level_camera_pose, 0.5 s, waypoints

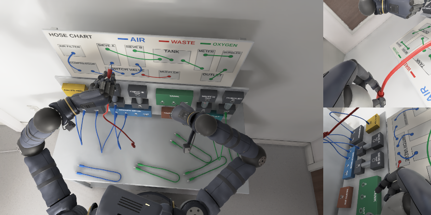R 80 923 374, 18 94 29, -85 0 53, 26, tips 15 19 124, 15 75 125, 6 44 74, -10 41 65, -22 39 59. L -169 642 406, 29 0 96, -96 1 29, 1, tips 14 -34 124, 16 -56 126, 6 -45 63, -10 -43 56, -22 -42 51. Base. Camera 1442, 0 91 42, 100 1 0
R520731344518594529415500553026t500500500i500500500m500500500r500500500l500500500 L458661351529500596404501529001t500500500i500500500m500500500r500500500l500500500 B500500500

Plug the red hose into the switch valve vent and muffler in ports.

R520725343517594530413499550026t501500500i500501500r500499501l500500501 L458661351529500596404501529000t504471487i506530485
